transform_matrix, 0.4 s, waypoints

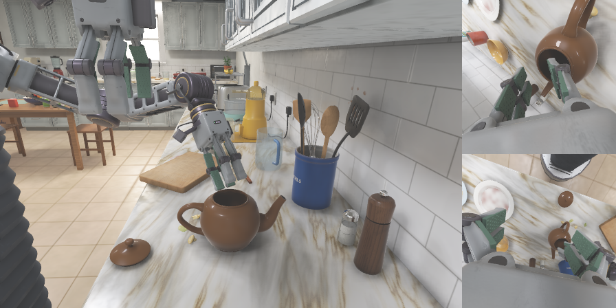R 564 -158 358, 0 0 -100, 0 100 0, 112. L 715 23 166, 34 -54 -77, -40 65 -64, 42. Camera 686 -529 421, 6 94 -34, 100 -6 1
right matrix: -1.000 0.000 -0.002 0.564 0.000 1.000 0.000 -0.158 0.002 0.000 -1.000 0.358; gripper: 0.112
left matrix: -0.848 -0.404 0.343 0.715 -0.530 0.654 -0.540 0.023 -0.007 -0.640 -0.769 0.166; gripper: 0.042

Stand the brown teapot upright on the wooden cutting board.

right matrix: -1.000 0.000 -0.001 0.564 0.000 1.000 0.000 -0.159 0.001 0.000 -1.000 0.358
left matrix: -0.848 -0.404 0.342 0.747 -0.530 0.655 -0.539 -0.022 -0.006 -0.639 -0.769 0.102; gripper: 0.039
